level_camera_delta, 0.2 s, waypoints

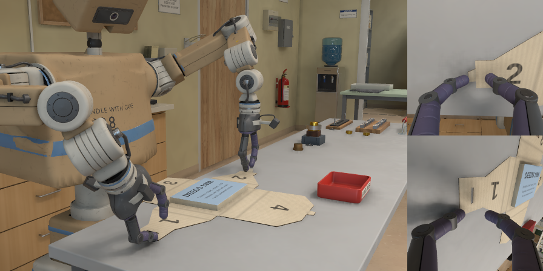R -86 309 763, 31 74 59, 35 -67 66, 29, tips 0 -23 146, 0 22 146. L 129 312 1215, 1 100 1, -47 1 -88, 23, tips 0 23 147, 0 -17 145. Base. Camera 338, 0 19 98, 100 0 0

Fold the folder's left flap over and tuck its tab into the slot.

R500501501500500500505t500494502i500500500 L502508504488500506505t500500499i500494501 B500500500
